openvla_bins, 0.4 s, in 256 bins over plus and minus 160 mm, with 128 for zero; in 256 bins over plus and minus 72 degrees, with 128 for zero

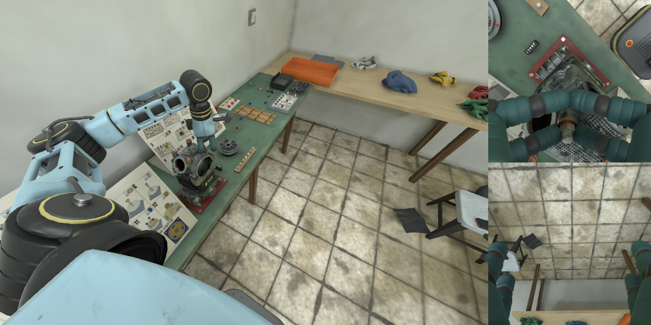R 482 173 284, 17 40 90, -85 -39 34, 112, tips 19 -66 131, 19 66 131, -19 66 131, -19 -66 131. L -126 -51 634, 0 66 75, 22 73 -64, 0, tips 19 6 109, 19 -7 109, -19 -14 109, -19 11 110. Base. Head 31 49. Camera 1465, 0 -66 -75

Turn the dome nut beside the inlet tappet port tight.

128 128 128 128 128 128 255 128 128 128 128 128 128 128 128 128 128 128 128 128 129 127 128 139 140 0 128 128 128 128 128 128 128 128 128 128 128 128 128 128 128 128 128
